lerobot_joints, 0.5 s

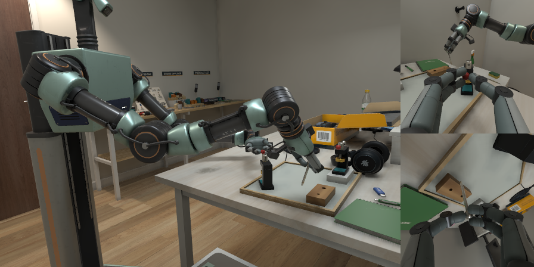R joints 52 0 57 31 -83 -107, 747 -120 865, 40 51 -76, -42 84 34, 4, tips 0 -11 129, 12 9 130, -12 10 130. L joints 35 7 53 96 -86 -2, 624 75 853, 14 -99 0, -99 -14 0, 4, tips 0 11 145, 12 -9 147, -12 -10 146. Torso joints 591. Base. Camera 587 -872 1108, -18 96 -19, 98 18 -6
{"right_j1.pos": 52.4, "right_j2.pos": 0.3, "right_j3.pos": 56.9, "right_j4.pos": 31.5, "right_j5.pos": -82.7, "right_j6.pos": -107.0, "right_grip.pos": 3, "right_thumb_x.pos": 0.0, "right_thumb_y.pos": -11.3, "right_thumb_z.pos": 128.6, "right_index_x.pos": 11.5, "right_index_y.pos": 8.7, "right_index_z.pos": 130.0, "right_middle_x.pos": -11.5, "right_middle_y.pos": 10.1, "right_middle_z.pos": 130.3, "left_j1.pos": 34.6, "left_j2.pos": 7.5, "left_j3.pos": 53.3, "left_j4.pos": 96.1, "left_j5.pos": -86.4, "left_j6.pos": -1.8, "left_grip.pos": 3, "left_thumb_x.pos": 0.0, "left_thumb_y.pos": 11.4, "left_thumb_z.pos": 145.4, "left_index_x.pos": 11.5, "left_index_y.pos": -9.4, "left_index_z.pos": 147.0, "left_middle_x.pos": -11.5, "left_middle_y.pos": -10.2, "left_middle_z.pos": 146.4, "t1.pos": 591.0, "forward.pos": 0.0, "left.pos": 0.0, "turn_left.pos": 0.0}

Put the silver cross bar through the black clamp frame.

{"right_j1.pos": 57.8, "right_j2.pos": -1.2, "right_j3.pos": 51.6, "right_j4.pos": 27.3, "right_j5.pos": -94.9, "right_j6.pos": -63.0, "right_grip.pos": 0, "right_thumb_x.pos": 0.0, "right_thumb_y.pos": -8.0, "right_thumb_z.pos": 127.6, "right_index_x.pos": 11.5, "right_index_y.pos": 5.2, "right_index_z.pos": 128.0, "right_middle_x.pos": -11.5, "right_middle_y.pos": 6.1, "right_middle_z.pos": 128.7, "left_j1.pos": 34.6, "left_j2.pos": 7.5, "left_j3.pos": 53.3, "left_j4.pos": 96.1, "left_j5.pos": -86.4, "left_j6.pos": -1.8, "left_grip.pos": 0, "left_thumb_x.pos": 0.0, "left_thumb_y.pos": 9.2, "left_thumb_z.pos": 144.7, "left_index_x.pos": 11.5, "left_index_y.pos": -7.0, "left_index_z.pos": 146.3, "left_middle_x.pos": -11.5, "left_middle_y.pos": -8.6, "left_middle_z.pos": 145.9, "t1.pos": 591.1, "forward.pos": 0.0, "left.pos": 0.0, "turn_left.pos": 0.0}
